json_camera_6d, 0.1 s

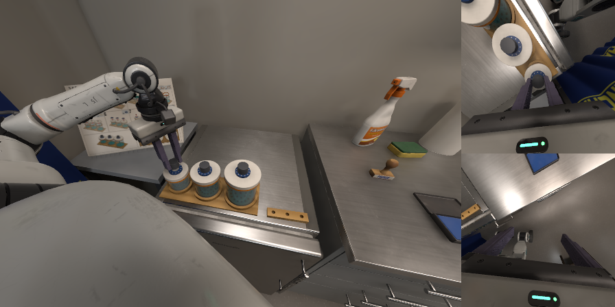R 442 191 138, 0 74 67, 69 49 -54, 128. L -186 28 497, 0 74 67, -63 52 -58, 32. Base. Head 40 42. Camera 479, 0 -74 -67
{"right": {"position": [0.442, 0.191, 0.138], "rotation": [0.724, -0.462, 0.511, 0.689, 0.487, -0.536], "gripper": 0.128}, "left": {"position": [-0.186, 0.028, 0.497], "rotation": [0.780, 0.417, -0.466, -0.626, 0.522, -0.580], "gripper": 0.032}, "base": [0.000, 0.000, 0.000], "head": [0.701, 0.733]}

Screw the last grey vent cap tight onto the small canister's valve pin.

{"right": {"position": [0.442, 0.191, 0.138], "rotation": [0.724, -0.462, 0.511, 0.690, 0.487, -0.536], "gripper": 0.128}, "left": {"position": [-0.186, 0.031, 0.501], "rotation": [0.780, 0.417, -0.466, -0.625, 0.522, -0.580], "gripper": 0.022}, "base": [0.000, 0.000, 0.000], "head": [0.699, 0.733]}
